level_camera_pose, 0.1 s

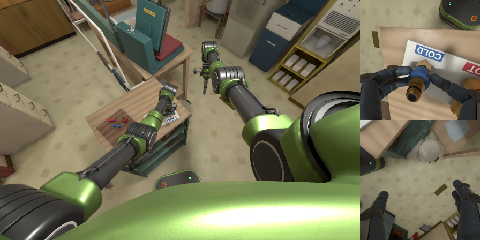R 164 753 649, -1 100 10, -3 -10 99, 126, tips 0 -75 146, 12 74 147, -12 74 147. L -73 863 475, 17 98 13, -76 21 -62, 32, tips 0 26 128, 12 -23 130, -12 -23 130. Base. Camera 919, 0 90 44, 100 0 0
R541688412499600510497490599126t500500500i500500500m500500500 L482716369517598513424521438032t500500500i500500500m500500500 B500500500

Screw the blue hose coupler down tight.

L481716369506598520473521406031m500501500
